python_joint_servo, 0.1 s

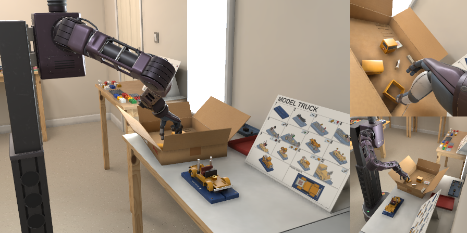R joints 64 45 -110 115 13 -58 89, 428 -106 103, 0 0 -100, 98 21 0, 59, tips 13 3 104, 20 75 106, 5 75 105, -9 34 55, -18 33 50. Torso joints 805. Base. Camera -107 -1347 575, 39 88 -28, 91 -41 -1
arm.servo_j([1.119, 0.792, -1.921, 2.012, 0.228, -1.018, 1.552])
arm.gripper.move(0.059)
arm.move_thumb(0.013, 0.003, 0.104)
arm.move_index(0.020, 0.075, 0.106)
arm.move_middle(0.005, 0.075, 0.105)
arm.move_ring(-0.009, 0.034, 0.055)
arm.move_little(-0.018, 0.033, 0.050)
torso.move(0.805)
base.move(0.000, 0.000, 0.000)

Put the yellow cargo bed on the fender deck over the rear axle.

arm.servo_j([1.044, 0.759, -1.914, 1.921, 0.158, -0.972, 1.576])
arm.move_index(0.020, 0.074, 0.105)
arm.move_ring(-0.008, 0.034, 0.055)
arm.move_little(-0.017, 0.033, 0.050)
